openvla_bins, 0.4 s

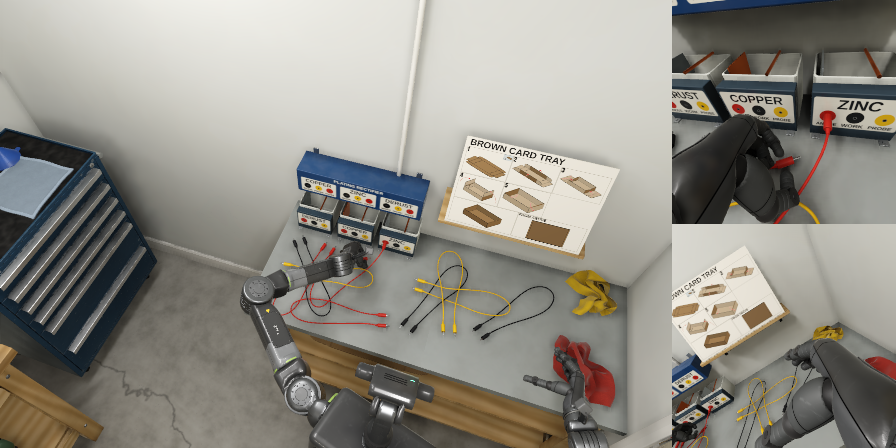R 527 359 1254, -53 -34 78, 81 -47 34, 96, tips 15 -12 123, 21 106 124, 4 106 125, -13 107 122, -28 104 102. L 107 130 1833, 50 44 75, 18 79 -58, 9, tips 17 -30 107, 18 -65 108, 7 -43 74, -10 -40 66, -22 -40 59. Base. Camera 1602, -1 -59 -81

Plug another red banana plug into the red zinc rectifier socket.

128 128 128 128 128 128 255 128 128 128 128 128 128 128 128 128 128 128 128 128 128 128 126 128 149 128 128 128 25 128 128 128 128 128 128 128 128 128 128 128 128 128 128 128 128 128 128
